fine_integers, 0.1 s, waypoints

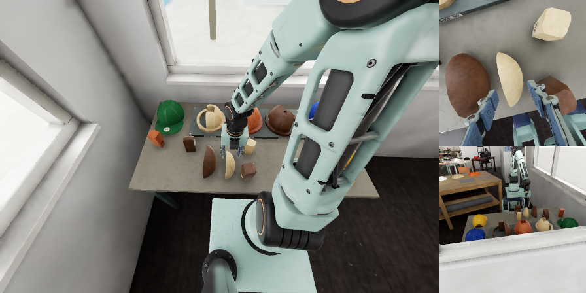R 319 97 138, 0 1 -100, 0 -100 -1, 59. Base. Camera -11 138 731, 53 2 -85, 4 -100 0
31867,9665,13841,-31327,61,34,5868,0,0,0

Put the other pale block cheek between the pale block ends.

31854,9665,11842,-31383,-89,-21,5869,1,1,1
